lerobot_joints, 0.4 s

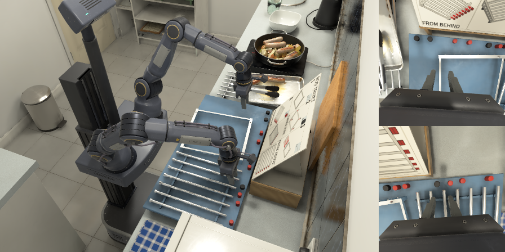R joints -8 43 11 71 -33 66 27, 598 -128 131, 17 -1 -99, 0 -100 1, 31. L joints -12 27 -10 79 -17 69 7, 541 240 189, 13 0 -99, 0 -100 0, 31. Torso joints 541. Base. Camera 744 -814 1164, -29 62 -73, 92 38 -5
{"right_j1.pos": -7.9, "right_j2.pos": 42.7, "right_j3.pos": 10.8, "right_j4.pos": 71.3, "right_j5.pos": -32.6, "right_j6.pos": 65.8, "right_j7.pos": 27.2, "right_grip.pos": 28, "left_j1.pos": -11.6, "left_j2.pos": 26.7, "left_j3.pos": -10.0, "left_j4.pos": 79.1, "left_j5.pos": -16.8, "left_j6.pos": 68.5, "left_j7.pos": 6.9, "left_grip.pos": 29, "t1.pos": 541.1, "forward.pos": 0.0, "left.pos": 0.0, "turn_left.pos": 0.0}

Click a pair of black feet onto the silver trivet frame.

{"right_j1.pos": -8.6, "right_j2.pos": 49.1, "right_j3.pos": 9.8, "right_j4.pos": 65.0, "right_j5.pos": -33.8, "right_j6.pos": 63.1, "right_j7.pos": 27.2, "right_grip.pos": 28, "left_j1.pos": -3.6, "left_j2.pos": 38.0, "left_j3.pos": -9.8, "left_j4.pos": 69.3, "left_j5.pos": -14.7, "left_j6.pos": 61.4, "left_j7.pos": 0.3, "left_grip.pos": 29, "t1.pos": 541.1, "forward.pos": 0.1, "left.pos": -0.1, "turn_left.pos": 0.0}
